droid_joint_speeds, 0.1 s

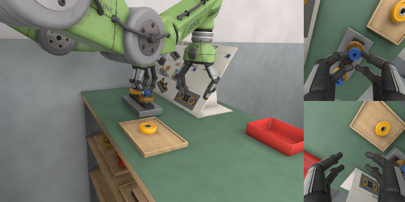R joints 12 -19 77 55 120 148 17, 475 -285 139, 0 0 -100, 0 100 0, 55, tips 18 -36 147, 18 35 147, -18 35 147, -18 -35 147. L joints -29 32 11 64 128 137 147, 549 -62 89, 0 0 -100, -98 17 0, 29, tips 18 23 145, 18 -23 146, -18 -9 141, -18 9 141. Torso joints 788. Base. Camera -149 -426 323, 86 40 -33, 44 -90 5

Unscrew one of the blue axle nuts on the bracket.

[0.00, 0.00, 0.00, 0.00, 0.00, 0.00, 0.00, 0.56, 0.000, 0.000, 0.000, 0.000, 0.000, 0.000, 0.000, 0.000, 0.000, 0.000, 0.000, 0.000, -0.02, 0.14, 0.08, -0.36, 0.16, -0.26, -2.02, 0.67, 0.000, 0.000, 0.000, 0.000, 0.009, 0.000, 0.000, -0.023, 0.012, 0.000, 0.023, 0.012, 0.000, 0.000, 0.000, 0.00]
